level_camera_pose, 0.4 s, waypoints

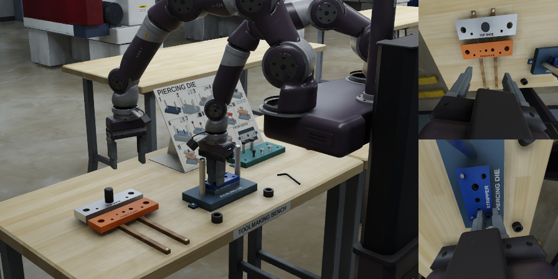R 18 666 1546, 1 100 0, 78 0 -63, 20. L -219 550 1406, -1 100 0, 87 1 50, 70. Base. Camera 736, 0 33 94, 100 0 0
R505666636501600500578500437020 L445638602499600500587501550070 B500500500

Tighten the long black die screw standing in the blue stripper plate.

R504666637501600500600500494020
